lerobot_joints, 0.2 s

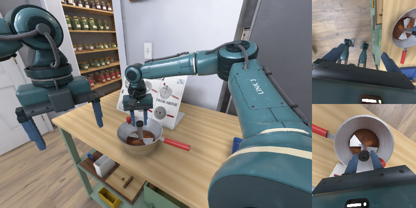R joints -56 135 50 90 115 -78 -117, 499 -290 124, -1 1 -100, 49 87 0, 38. L joints 117 3 -89 78 -64 98 -103, 412 -60 251, 0 0 -100, 0 -100 0, 110. Torso joints 357. Base. Camera 100 -57 453, 69 -56 -47, -63 -78 0
{"right_j1.pos": -55.7, "right_j2.pos": 134.6, "right_j3.pos": 50.2, "right_j4.pos": 90.0, "right_j5.pos": 114.7, "right_j6.pos": -77.7, "right_j7.pos": -117.2, "right_grip.pos": 34, "left_j1.pos": 116.6, "left_j2.pos": 2.9, "left_j3.pos": -89.1, "left_j4.pos": 77.8, "left_j5.pos": -64.4, "left_j6.pos": 97.5, "left_j7.pos": -103.1, "left_grip.pos": 100, "t1.pos": 356.9, "forward.pos": 0.0, "left.pos": 0.0, "turn_left.pos": 0.0}

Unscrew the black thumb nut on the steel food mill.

{"right_j1.pos": -53.7, "right_j2.pos": 136.0, "right_j3.pos": 46.7, "right_j4.pos": 89.7, "right_j5.pos": 117.0, "right_j6.pos": -76.1, "right_j7.pos": -90.9, "right_grip.pos": 34, "left_j1.pos": 116.6, "left_j2.pos": 2.9, "left_j3.pos": -89.0, "left_j4.pos": 77.8, "left_j5.pos": -64.4, "left_j6.pos": 97.5, "left_j7.pos": -103.1, "left_grip.pos": 100, "t1.pos": 356.9, "forward.pos": 0.0, "left.pos": 0.1, "turn_left.pos": 0.0}
